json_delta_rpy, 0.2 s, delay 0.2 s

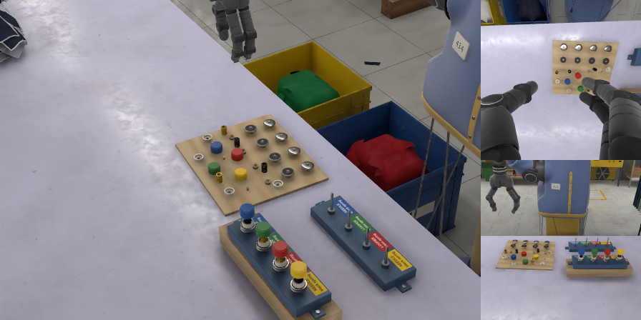R 632 -285 1174, 0 0 -100, 0 100 0, 80, tips 0 -55 177, 15 47 178, -15 47 178. Base. Camera 1250 1228 2124, -30 -72 -62, -91 41 -4

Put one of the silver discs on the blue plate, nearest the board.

{"arm": {"position": {"x": 0.1, "y": -3.1, "z": 0.4}, "grip": 0.45, "thumb": {"thumb_x": 0.0, "thumb_y": 7.8, "thumb_z": 0.0}, "index": {"index_x": 0.0, "index_y": -1.5, "index_z": 0.0}, "middle": {"middle_x": 0.0, "middle_y": -1.5, "middle_z": 0.0}}, "base": {"forward": -0.5, "left": 0.0, "turn_left": 0.1}}
